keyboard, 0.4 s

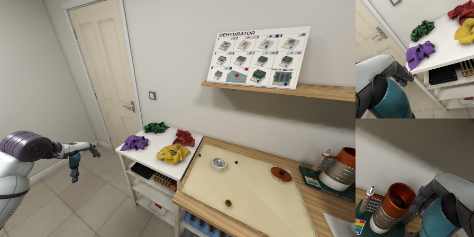R 866 372 343, 3 100 1, 70 -3 72, 40, tips 21 28 153, 34 88 155, 9 88 154. L -443 473 404, 0 100 0, -7 0 -100, 119, tips 21 14 152, 30 -130 154, 6 -130 154. Base. Camera 683, 0 47 88, 100 0 0

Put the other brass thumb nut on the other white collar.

R> a96 f12 s2 q4
